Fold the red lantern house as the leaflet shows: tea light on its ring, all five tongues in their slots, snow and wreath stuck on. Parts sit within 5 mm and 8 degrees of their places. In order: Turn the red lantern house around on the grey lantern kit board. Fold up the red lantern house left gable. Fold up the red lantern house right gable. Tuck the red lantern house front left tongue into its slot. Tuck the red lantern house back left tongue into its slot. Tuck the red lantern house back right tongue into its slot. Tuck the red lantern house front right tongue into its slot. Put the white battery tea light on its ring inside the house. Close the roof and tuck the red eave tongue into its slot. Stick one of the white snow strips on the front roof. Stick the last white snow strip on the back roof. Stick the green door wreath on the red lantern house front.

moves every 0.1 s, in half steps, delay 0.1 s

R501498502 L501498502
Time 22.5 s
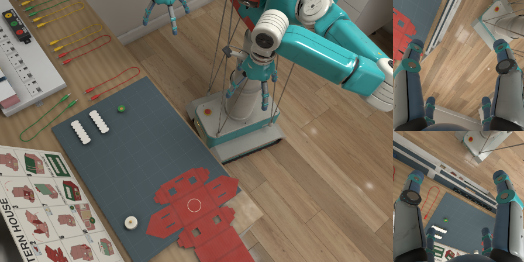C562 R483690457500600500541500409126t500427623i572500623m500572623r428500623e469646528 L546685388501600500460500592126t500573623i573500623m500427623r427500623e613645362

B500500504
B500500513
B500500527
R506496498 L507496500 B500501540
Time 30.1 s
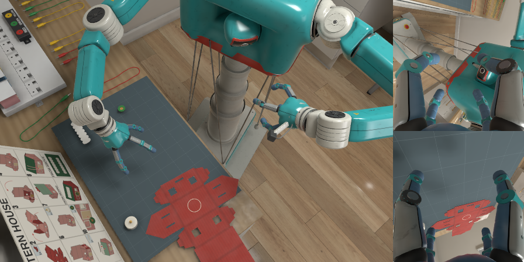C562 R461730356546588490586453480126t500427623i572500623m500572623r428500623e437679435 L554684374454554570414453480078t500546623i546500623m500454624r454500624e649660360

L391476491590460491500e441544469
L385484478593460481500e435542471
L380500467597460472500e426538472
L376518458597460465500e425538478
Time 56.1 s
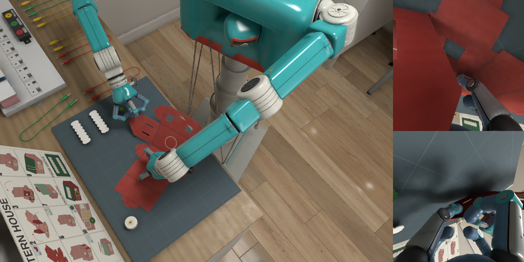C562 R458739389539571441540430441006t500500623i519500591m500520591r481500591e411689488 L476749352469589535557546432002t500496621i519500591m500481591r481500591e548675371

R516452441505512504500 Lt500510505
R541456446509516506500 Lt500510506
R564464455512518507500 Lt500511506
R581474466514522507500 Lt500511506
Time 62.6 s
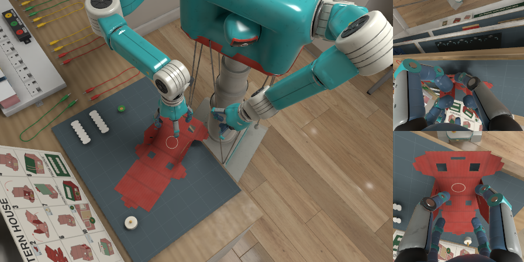C562 R491714374499600500523500403050t500477627i541500628m500540628r459500628e443662428 L529724378457589517582546466006t500500623i519500591m500481591r481500591e588614363

Ri485500498m500485498r516500498
Ri487500499m500486498r514500498
Ri488500499m500487498r513500498
Ri488500498m500487497r513500497
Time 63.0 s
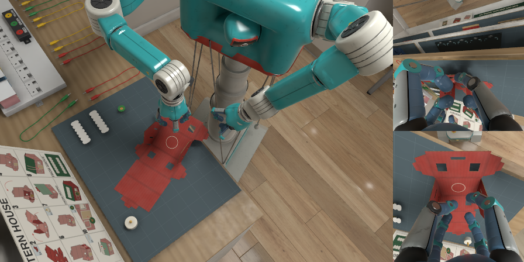C562 R491714374499600500523500403019t500490623i524500626m500522626r477500626e443662428 L529724378457589517582546466006t500500623i519500591m500481591r481500591e588614363

Ri488500497m500490497r511500497
R501504502t500505500i489500497m500490498r510500498 L502510503504496509500
R500518500i491500498r507500499 L504534502509492525500
R500530500498500501500t500505500i493500499m500494500r506500500 L507552500513486537500
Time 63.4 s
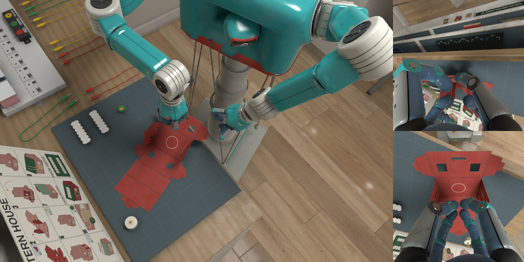C562 R491715374499600500523500403004t500492623i511500624m500510623r489500624e443662428 L529726379452586518580551469006t500500623i519500591m500481591r481500591e589616361

R501538497t500504500i494500500m500494500r506500500 L506556501513478542500
R500540500t500502499i496500499m500497499r504500499 L501552509510472541500
R498546501497500499500t500506497i492500496m500492496r508500496 L494550516509464542500e579662474
R498550501t500507496i491500495r509500495 L489546519506456542500e553664493
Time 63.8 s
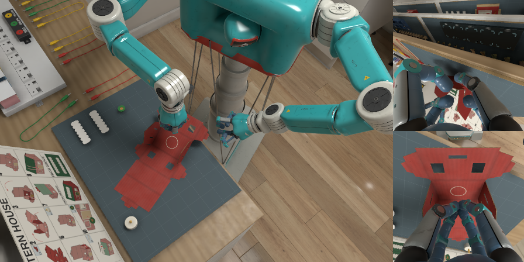C562 R491724374499600499523500403000t500493624i508500625m500507624r492500625e443666428 L529738380427567514565575486006t500500623i519500591m500481591r481500591e609646348

R500552500498500501500t500507497m500492496 L482534524501448538500e521654506
R499550498498500501500 L476520525498444533500e486640514
R497542499 L467508527496440527500e456636524
R498534501498500501500 L462504525497440521500e438632536
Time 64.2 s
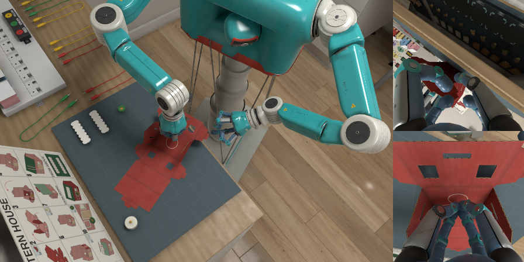C562 R490735373499600498523498403000t500494624i508500624m500507624r492500624e444672429 L524744383413545483545589508006t500500623i519500591m500481591r481500591e614678348

R501532502i493500496r508500496 L462500518497446514500e431610541
R501532502t500506497 L466496513497458507500e436580538
R498532501 L479494509498476501500e461542524
R498530501r507500496 L493496504
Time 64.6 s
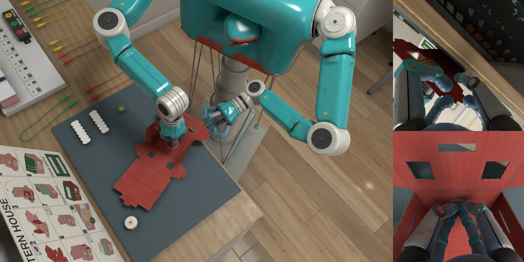C562 R490743373498600497523498403000t500495624i508500624m500507624r492500624e444677429 L516744386421538452532593519006t500500623i519500591m500481591r481500591e601701355

R503524501
R503522501t500510494i486500492m500486492r514500492
R501518502t500521485i471500478m500471478r529500478 L496490498
R499516503t500530474i461500461m500462461r539500461 L496482493498500501500
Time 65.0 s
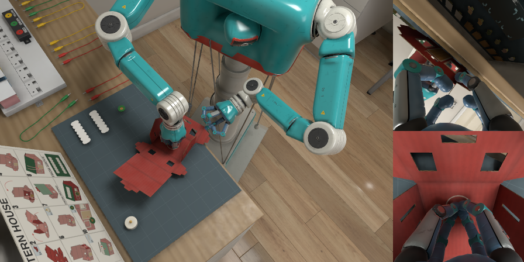C562 R490748373498600497523498403000t500495624i507500624m500506624r492500624e445680429 L516744386421538451532592520007t500501624i519500591m500481591r481500591e599702357

Rt500530474i461500460m500462460r540500460 L491476487
Ri461500461 L488472482t500498499
Rt500529475m500463461 L485474477
Rr538500461 L485476474t500497499e496472486
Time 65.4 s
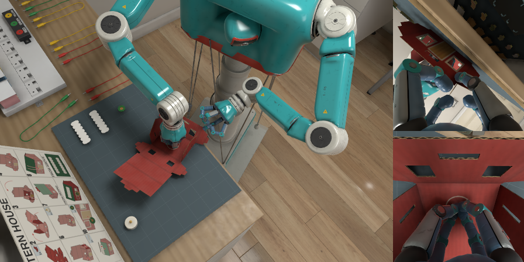C562 R490748373498600497523497403000t500496623i506500623m500505623r494500623e446680429 L514740383421537451532593519007t500501624i519500591m500481591r481500591e599699355

L485482474e497474488
L486488476e499480491
L488492482
L491494487
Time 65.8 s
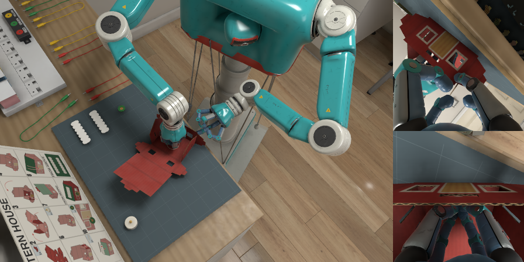C562 R490748373498600497523497403000t500496623i506500623m500505623r494500623e446680429 L511737378421537451532593519005t500499623i519500591m500481591r481500591e599694353

Lt500499499
hold
Lt500500499
hold
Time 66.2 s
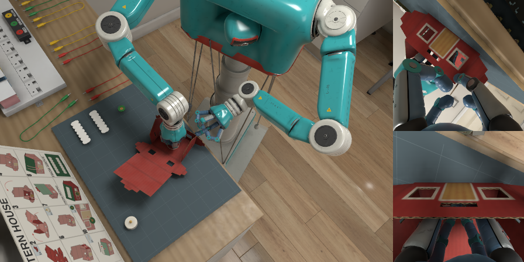C562 R490748373498600497523497403000t500496623i506500623m500505623r494500623e446680429 L510736377421537451532593519005t500499622i519500591m500481591r481500591e599693352

Lt500501500
hold
hold
L501500502t500501501
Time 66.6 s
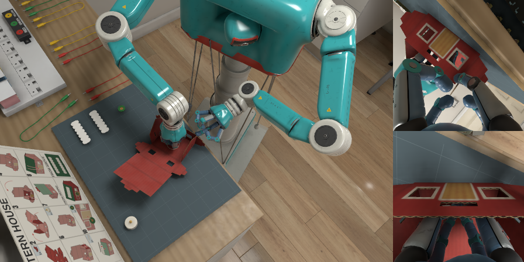C562 R490748373498600497523497403000t500496623i506500623m500505623r494500623e446680429 L510736377421537451532593519005t500499622i519500591m500481591r481500591e599693352

L517508518502508499500
L533516531502518496500
L547520527503534491500t500501501e549464484
L550516515504548485500e564424474
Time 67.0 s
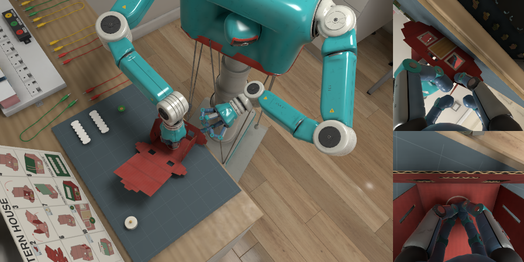C562 R490748373498600497523497403000t500496623i506500623m500505623r494500623e446680429 L515739381418540459536592517006t500500623i519500591m500481591r481500591e602694352

L550508496505556482500e573398476
L547500483504556478500t500499500e557382481
L536484467502550467500e522356486
L522466450497542459500e488332493
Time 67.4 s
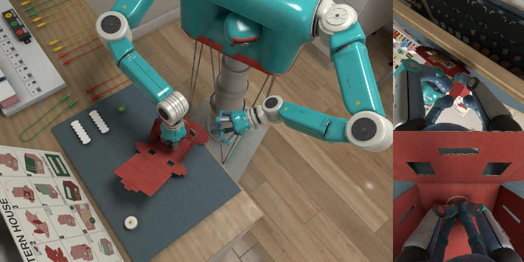C562 R490748373498600497523498403000t500496623i506500623m500505623r494500623e445680429 L526740380417556497556583500006t500500624i519500591m500481591r481500591e616666347

L511454440495534456500e458326509
L507450438495528456500e429330528
L503448436493526454500
L501444430490528452500
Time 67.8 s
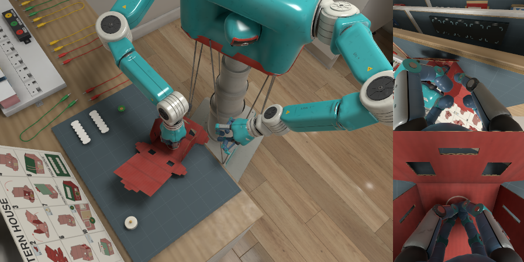C562 R490748373498600497523498403000t500496623i506500623m500505623r494500623e446680429 L529733369436577510575564484006t500500624i519500591m500481591r481500591e608640349

L500446435490526456500e406388567
L501456447493520464500e437436549
L501476466495512477500e467470527
L502490484496504491500e487490509
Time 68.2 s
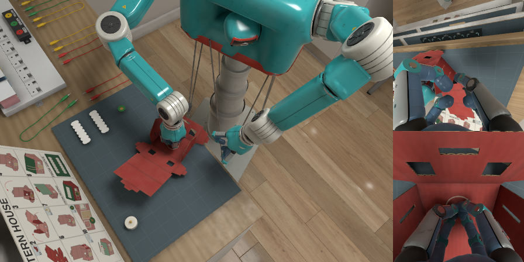C562 R490748373498600497523497403000t500496623i506500623m500505623r494500623e446680429 L531724357463592514586540468006t500500624i519500591m500481591r481500591e591616361

Le495498503
L499498498499500498500
L497498499
hold
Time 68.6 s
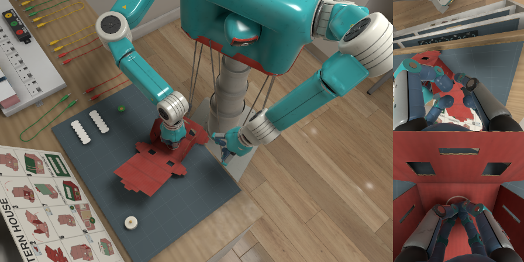C562 R490748373498600497523497403000t500496623i506500623m500505623r494500623e445680429 L531723356465593513587537467006t500500624i519500591m500481591r481500591e589615362

hold
hold
hold
hold
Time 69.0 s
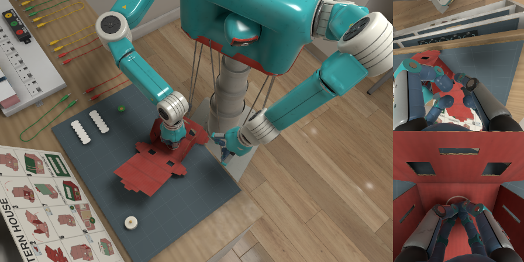C562 R490748373498600497523497403000t500496623i506500623m500505623r494500623e445680429 L531723356465593513587537467006t500500624i519500591m500481591r481500591e589614363

L499500498
hold
hold
L500498500
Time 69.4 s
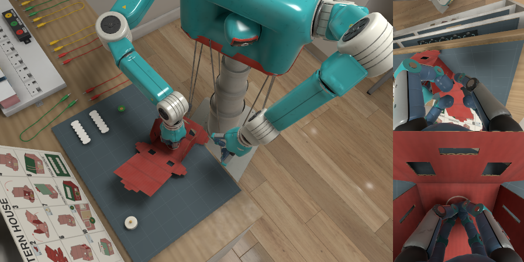C562 R490748373498600497523497403000t500496623i506500623m500505623r494500623e445680429 L530723356465593513587537467006t500500624i519500591m500481591r481500591e589615362

Lt500505501i501500504m500499504r499500504
Lt500524507i510500520m500491520r490500520
Lt500545507i531500532m500469532r469500532
Lt500558500i545500527m500455527r455500527
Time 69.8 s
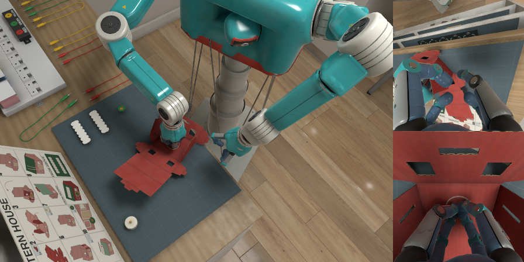C562 R490748373498600497523497403000t500496623i506500623m500505623r494500623e445680429 L530723356465593513587537466023t500513628i523500603m500476603r477500603e589615362

Lt500549494i541500514m500459513r459500513
Rt500528475i462500462 Lt500532492r475500502
Ri463500462m500464461r537500461 Li513500498m500487498r486500498
Li506500499
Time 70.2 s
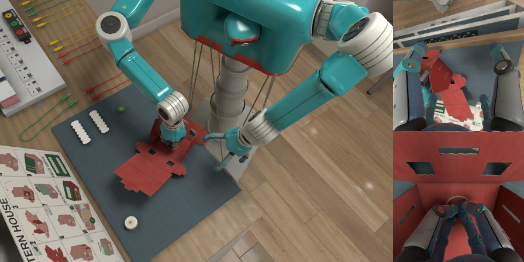C562 R490748373498600497523497403000t500496623i506500623m500505623r494500623e445680429 L530723356465593513587537467124t500569625i568500624m500432624r432500624e589615362

Rt500527475i464500462r536500461 Lt500501499i502500499m500498499r498500499
Lt500492501i492500502m500508502r508500502
Rt500528475i463500462r537500462 Lt500472506i481500505m500519505r519500505
Rt500528476m500464462 Lt500471505i481500504m500519504r519500504
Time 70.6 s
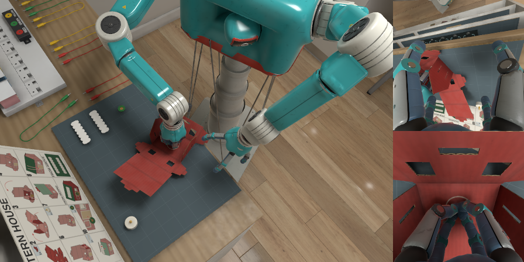C562 R490748373498600497523497403000t500496622i506500622m500504622r494500623e445680429 L530723356465593513587537467122t500568624i568500624m500432624r432500624e589615362

Lt500470503i481500503m500519503r519500503
Lt500472498i481500501m500519501r519500501
Lt500478497i481500500m500519500r519500500
Rt500529476i462500462m500463462r538500462 Lt500484496i481500499m500519499r519500499
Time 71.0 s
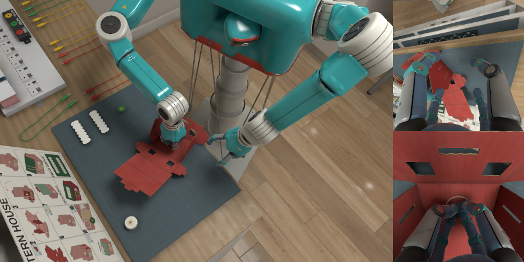C562 R490748373498600497523497403000t500496622i506500622m500504622r494500623e445680429 L530723356465593513587537467060t500529628i545500628m500456628r455500628e589615362

Lt500491496i482500497m500518497r518500497
Li482500496m500518496r518500496
Li486500496m500514496r515500496
hold
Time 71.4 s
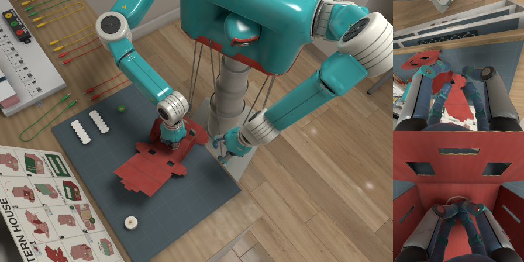C562 R490748373498600497523497403000t500496623i506500623m500504623r494500623e445680429 L530723356465593513587537467027t500517623i523500625m500477625r477500625e589615362

hold
L501502504509486499500r501500499
L501506509519472499500t500496498i493500497m500506497r506500497
L502510511526458500500t500498500i498500500m500502500r502500500
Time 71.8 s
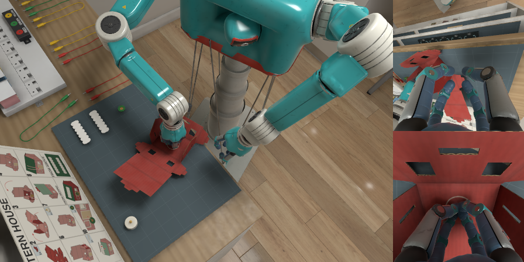C562 R490748373498600497523497403000t500496623i506500623m500504623r494500623e445680429 L531724357464592515590538478019t500516623i516500623m500484623r484500622e589616362

L502512513531450499500t500496498i494500497m500506498r506500498
L501514516532446498500t500492496i489500494m500511494r511500494
L501514516532446498500t500501501i501500501m500498501r498500501
L504512517532446498500m500496503r495500503
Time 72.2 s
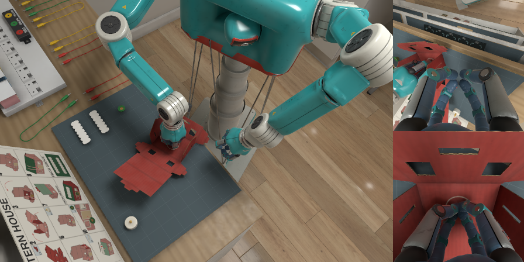C562 R490748373498600497523497403000t500496623i506500623m500504623r494500623e445680429 L531727361458589521590537522006t500510620i509500619m500491619r492500619e592620359

L504512517532446498500
L502514518535446498500
L501514516533446500500m500499500
L503514515532446498500
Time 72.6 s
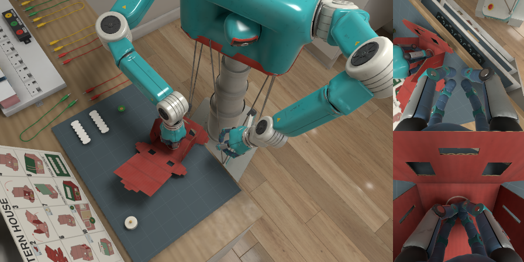C562 R490748373498600497523497403000t500496623i506500623m500504623r494500623e445680429 L531730364450584523573525564016t500515623i515500623m500485623r485500623e597625355

L504514517532446498500
L502512518533446500500
L504512517533446500500
L504514517532446498500
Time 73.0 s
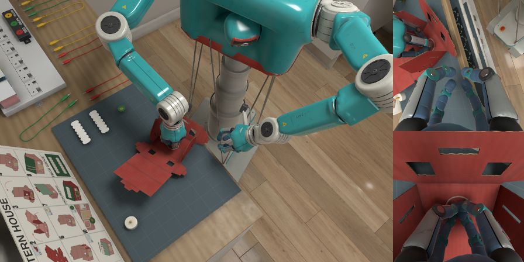C562 R490748373498600497523497403000t500496623i506500623m500504623r494500623e445680429 L531733368442579521541505591017t500515623i515500623m500485623r485500623e605633351

L502514518532446498500
L501514516532446498500
L501514516533446500500e570590490
L502514518533446500500e577606497
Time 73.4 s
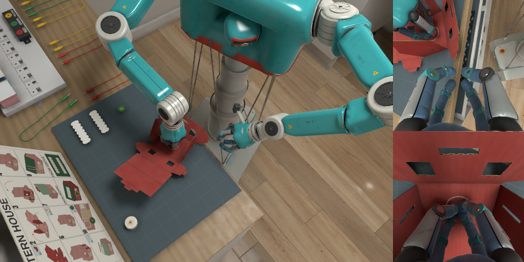C562 R490748373498600497523497403000t500496623i506500623m500504623r494500623e445680429 L531736371437576516507485599017t500515623i515500623m500485623r485500623e614643349

Re501508502 L501514516532448498500e571614506
L493518512523460499500e544602509
L487520509514474500500e517578508
L487514506507486500500e503550505
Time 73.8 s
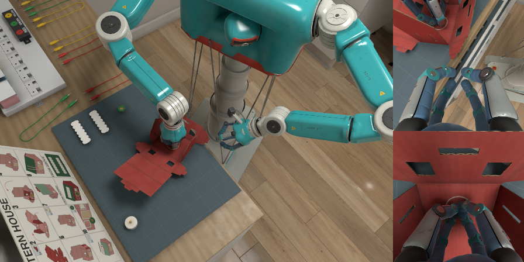C562 R490748373498600497523497403000t500496623i506500623m500504623r494500623e445680429 L530740375433574510475466590017t500515623i515500623m500485623r485500623e627665349

L494504502e501518502
hold
hold
R499516503 L485496510503494508500e507538507
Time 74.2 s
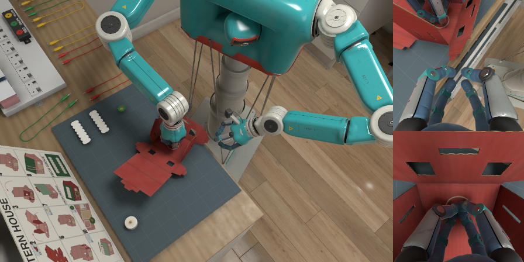C562 R490748373498600497523497403000t500496623i506500623m500504623r494500623e446680429 L529741375433574508471464589017t500515623i515500623m500485623r485500623e627671350

L473494518503488512500e510572515
L469500518504488509500e502572513
L470504513e488556511
L471508507e480540506
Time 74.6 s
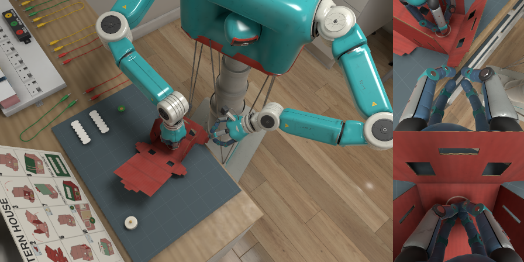C562 R490748373498600497523497403000t500496623i506500623m500504623r494500623e446680429 L524741378428569505468460586017t500515623i515500623m500485623r485500623e628682352

L475510502498502501500e481528503
L481510501496504501500e486524504
L489508498491508501500e492516503
L495502496476520504500e497502499
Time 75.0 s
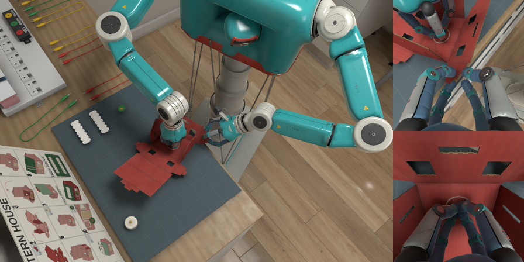C562 R490748373498600497523497403000t500496623i506500623m500504623r494500623e446680429 L519743379428569505470462587017t500515623i515500623m500485623r485500623e624689353

L500496493461532507500
L503492491452538508500
L504492492451540506500
L506494494453540505500
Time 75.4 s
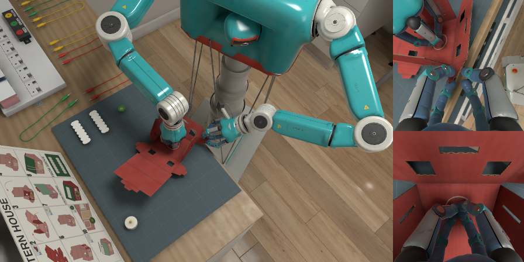C562 R490748373498600497523497403000t500496623i506500623m500504623r494500623e446680429 L519743377426567503493488599017t500515623i516500623m500485623r485500623e624687352

L506494494455540504500
L502496496460540498500e480456484
L499496498468536495500
L496496501481526493500m500499501
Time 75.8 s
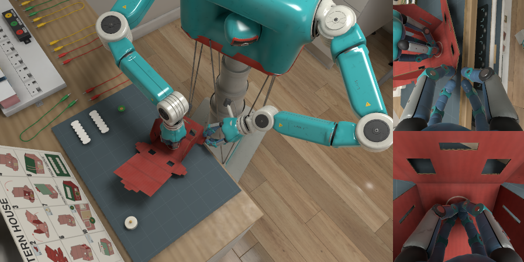C562 R490748373498600497523497403000t500496623i506500623m500504623r494500623e446680429 L520742376426567503522520596016t500515623i516500624m500485623r485500623e622680350

L495496503493516493500i498500499
hold
L497498499501502497500i499500500
hold
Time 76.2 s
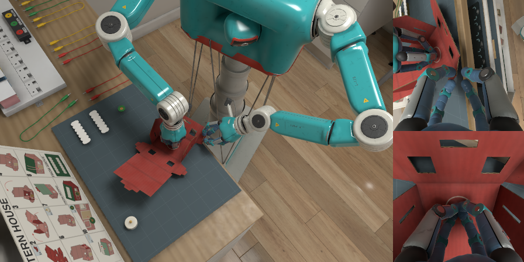C562 R490748373498600497523497403000t500496623i506500623m500504623r494500623e446680429 L519742377429570507532524591017t500515623i515500623m500484624r485500623e618673348

hold
Lt500499499i499500499m500502499r501500499
Lt500495498i494500497m500507497r506500497
Lt500492496i489500494m500512494r511500494
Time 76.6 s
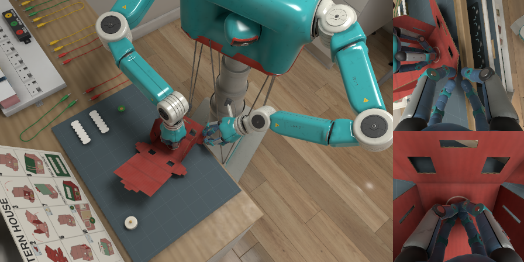C562 R490748373498600497523497403000t500496623i506500623m500504623r494500623e446680429 L519742377430571507533524591016t500514623i514500623m500485623r485500623e617673348

Lt500490495i485500492m500516491r515500492
Lm500513493r511500494
Lt500497499i494500498m500505498r504500499
Lm500505498
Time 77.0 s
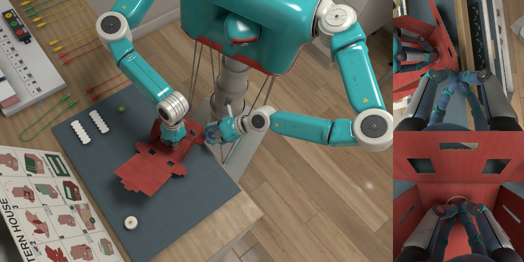C562 R490748373498600497523497403000t500496623i506500623m500504623r494500623e446680429 L519742377429571507533524591003t500509620i509500620m500493620r494500618e617673348

Li495500498r503500499
Lt500499499i497500498m500503498r501500499
Lt500501500i499500500m500501500r499500501
Li501500500m500499500r497500501
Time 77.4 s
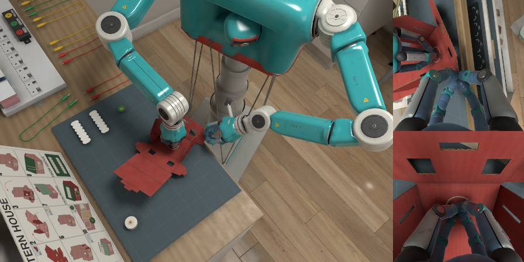C562 R490748373498600497523497403000t500496623i506500623m500504623r494500623e446680429 L520742377429571507533524591003t500509621i509500621m500492620r493500619e617673348

Lt500501501i502501501m500498501r497500502
Li502501501
Li499500500
Lt500501500i499500500
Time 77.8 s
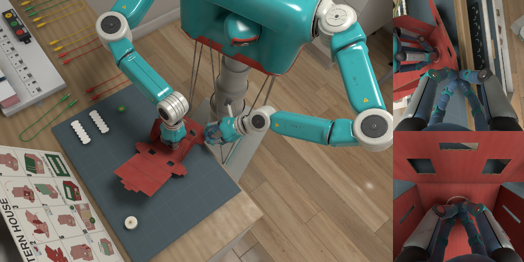C562 R490748373498600497523497403000t500496623i506500623m500504623r494500623e446680429 L520742377430571507533524591006t500511622i510500621m500491621r490500621e617673348

Lm500500501
L497500499500498500500i501500501m500499501r499500501
L494500502504494499500
L492498503511490498500
